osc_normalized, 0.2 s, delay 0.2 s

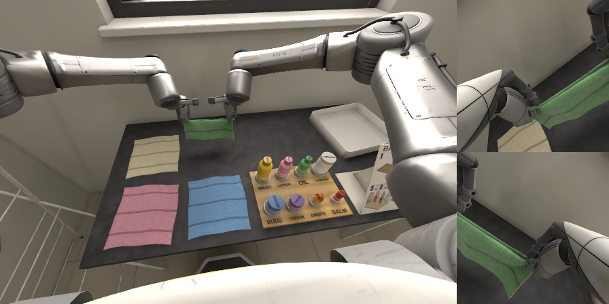R 695 -93 207, 0 0 -100, 100 -4 0, 0, tips 18 48 132, 21 65 136, 5 61 135, -11 57 132. L 703 94 206, 0 0 -100, -100 5 0, 1, tips 18 -48 132, 26 -64 136, 7 -64 136, -12 -57 131. Base. Head -8 52. Camera 132 -10 694, 61 -8 -79, -14 -99 0

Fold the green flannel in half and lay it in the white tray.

[-0.001, -0.001, 0.001, 0.000, 0.000, 0.000, 1.00, 0.000, 0.000, 0.000, 0.000, 0.000, 0.000, 0.000, 0.000, 0.000, 0.000, 0.000, 0.000, -0.002, -0.004, 0.003, 0.000, 0.000, 0.000, 0.99, 0.000, 0.000, 0.000, 0.000, 0.000, 0.000, 0.000, 0.000, 0.000, 0.000, 0.000, 0.000, 0.004, -0.114, 0.000, 0.000, 0.000]
